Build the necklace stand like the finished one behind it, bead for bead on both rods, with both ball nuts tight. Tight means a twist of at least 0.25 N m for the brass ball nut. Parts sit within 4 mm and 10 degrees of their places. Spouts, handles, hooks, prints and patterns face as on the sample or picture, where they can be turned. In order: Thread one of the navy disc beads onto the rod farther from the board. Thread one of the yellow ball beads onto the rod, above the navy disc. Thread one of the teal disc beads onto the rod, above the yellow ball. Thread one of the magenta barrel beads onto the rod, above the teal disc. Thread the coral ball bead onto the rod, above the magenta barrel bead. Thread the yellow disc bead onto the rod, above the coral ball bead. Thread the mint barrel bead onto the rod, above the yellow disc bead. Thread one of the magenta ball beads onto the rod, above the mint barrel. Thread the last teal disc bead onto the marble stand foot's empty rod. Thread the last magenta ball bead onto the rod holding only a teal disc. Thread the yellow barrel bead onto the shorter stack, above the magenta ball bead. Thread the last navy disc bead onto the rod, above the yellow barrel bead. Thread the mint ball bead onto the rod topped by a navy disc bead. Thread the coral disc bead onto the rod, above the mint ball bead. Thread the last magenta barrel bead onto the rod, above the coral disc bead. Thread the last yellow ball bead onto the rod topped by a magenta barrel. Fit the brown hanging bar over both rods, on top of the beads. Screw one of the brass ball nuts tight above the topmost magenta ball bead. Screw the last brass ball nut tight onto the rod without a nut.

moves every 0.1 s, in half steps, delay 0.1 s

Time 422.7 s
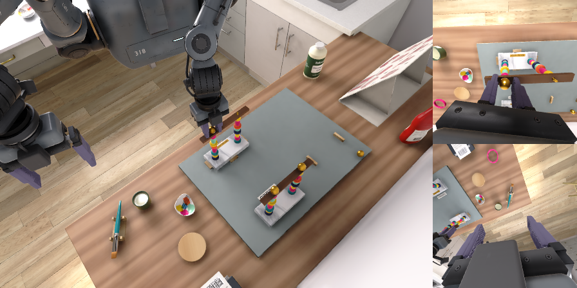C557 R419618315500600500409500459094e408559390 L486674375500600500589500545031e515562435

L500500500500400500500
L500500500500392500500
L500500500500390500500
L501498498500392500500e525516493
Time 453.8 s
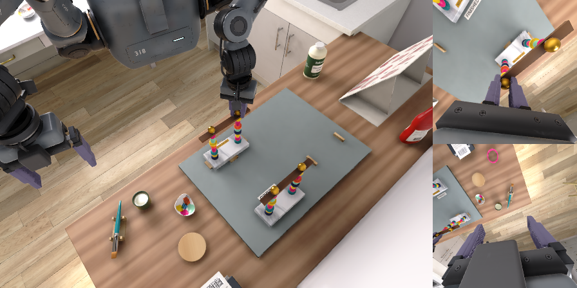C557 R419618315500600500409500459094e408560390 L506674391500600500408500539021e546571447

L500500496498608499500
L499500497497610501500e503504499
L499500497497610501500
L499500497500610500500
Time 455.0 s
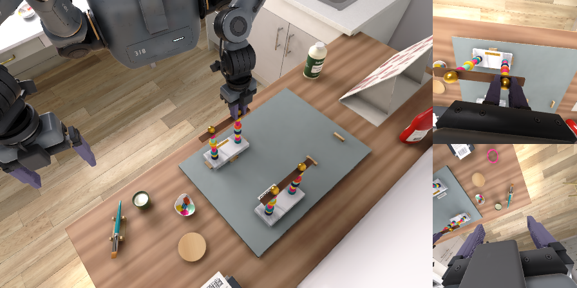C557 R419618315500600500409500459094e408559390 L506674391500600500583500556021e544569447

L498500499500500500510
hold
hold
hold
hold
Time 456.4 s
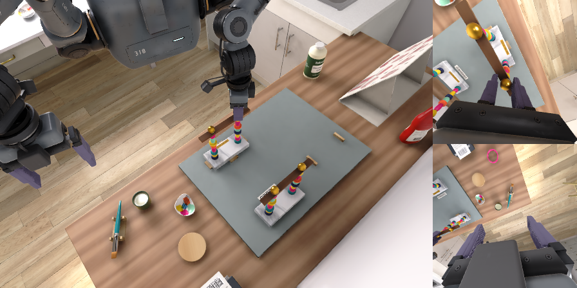C557 R419618315500600500409500459094e408559390 L506674391500600500491500600031e549574445

L500500500500390500500e512516497
L500500500500390500500
L500500500500390500500
L500500500500392500500e508512497
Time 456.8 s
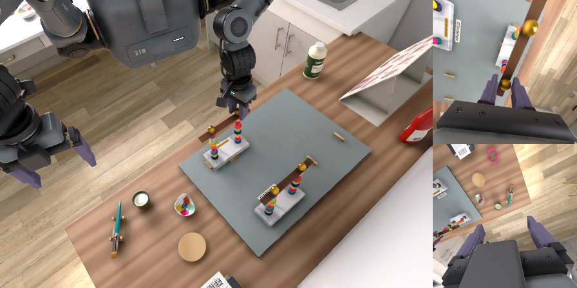C557 R419618315500600500409500459094e408559390 L506674391500600500420500560031e551578444

L500500500500392500500
L500500500500392500500
L500500500500390500500e506512496
L501500498500390500500
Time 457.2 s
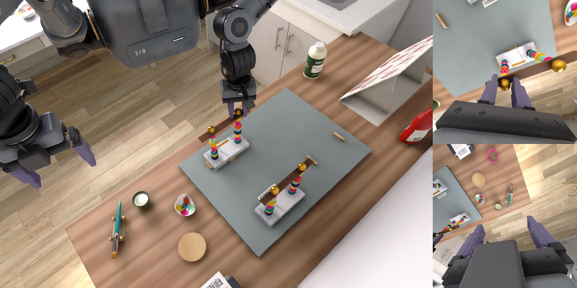C557 R419618315500600500409500459094e408559390 L506674391500600500402500481031e554581444

L500500500500392500500
L500500500500392500500e506512496
L500500500500390500500
L500500500500390500500e495490502
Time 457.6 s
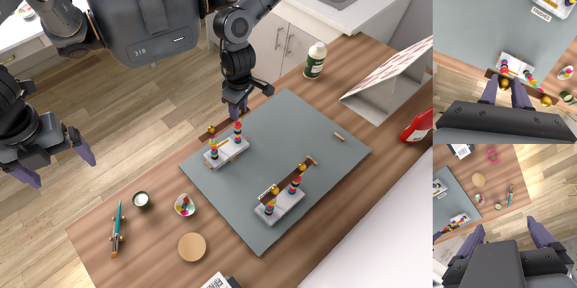C557 R419618315500600500409500459094e408560390 L506674391500600499448500415031e555584443

L500500500500390500500
L500500500500392500500e501502498
L500500500501392503500
L500498500499392502500e497494503
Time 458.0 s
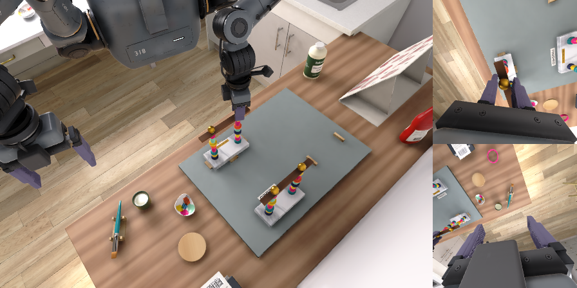C557 R419618315500600500409500459094e408559390 L506674391500600499528499404031e555584443

L500500500500390500500e492488503
L500500500502390501500
L500500500502390501469e506512496
L500500500500392500500
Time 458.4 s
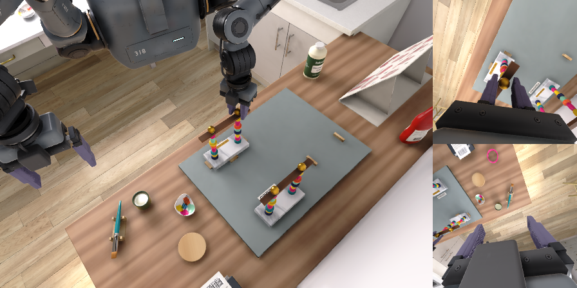C557 R419618315500600500409500459094e408560390 L506674391500600500590500456031e555584443

L500500500500416500500
L500500500500460500500
hold
L500500500
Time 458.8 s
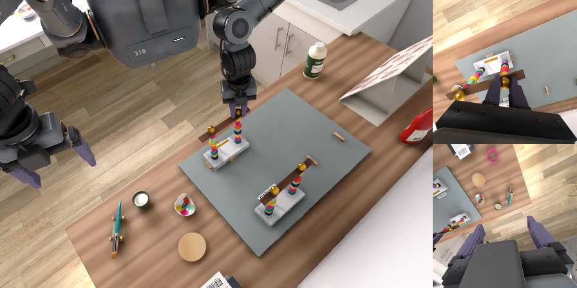C557 R419618315500600500409500459094e408560390 L506674391500600500599500514021e556587442

hold
L500500500500500500500
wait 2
L500500500500546500500e495488502
L500500500500592500500
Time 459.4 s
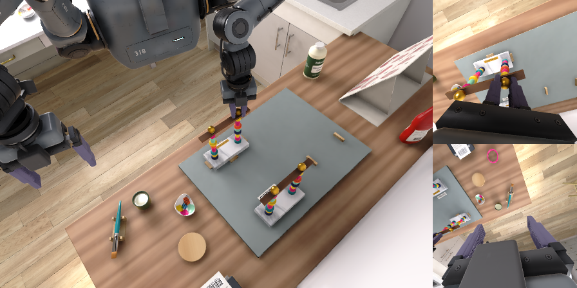C557 R419618315500600500409500459094e408560390 L506674391500600500600500509021e556587442

L500500500500608500500e491484505
L500500500498610499500
L503500499498610499500
L503500499500608500500e491484505
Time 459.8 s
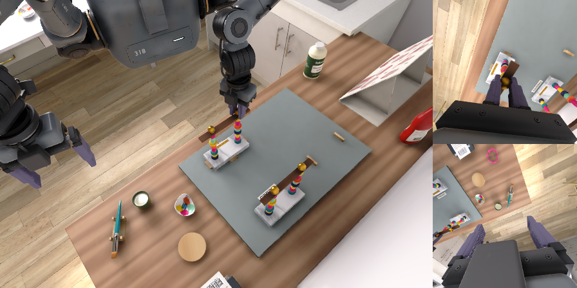C557 R419618315500600500409500459094e408560390 L505674391500600500575500434021e555583443

L503500499498608499500
L503500499498608499500
L503500499498610499500e491484505
L503500499498610499500
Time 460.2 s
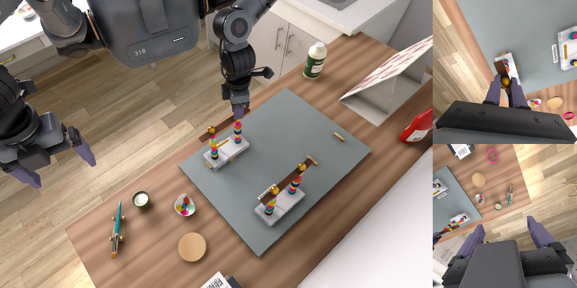C557 R419618315500600500409500459094e408559390 L505674391500600501502501400021e553581444

L503500499498610499500
L502500496498610499500e489484506
L502500496498608499500
L502500496496608500500e488482508
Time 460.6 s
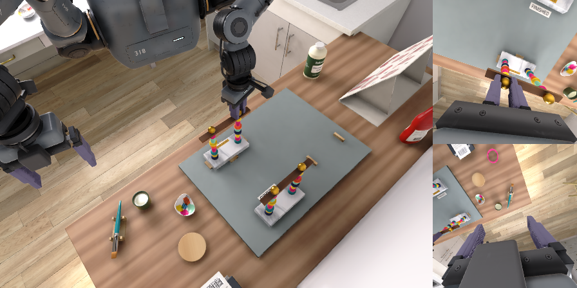C557 R419618315500600500409500459094e408559390 L506674391500600501427500432021e551577445

L501500498496610500500
L499500497498610499500
L499500497498610499500e485484504
L499500497498610499500
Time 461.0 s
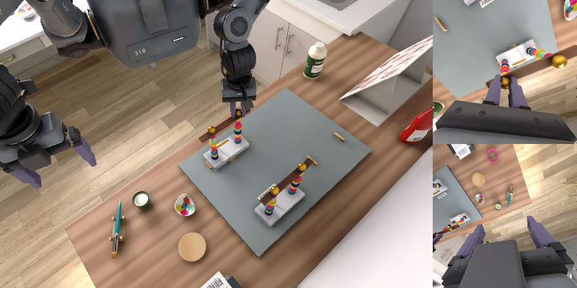C557 R419618315500600500409500459094e408559390 L506674391500600500400500508021e548574446

L497500497498610499500e483482504
L498500495498610499500e492492499
L498500495500608500500e502502496
L498500495500608500500
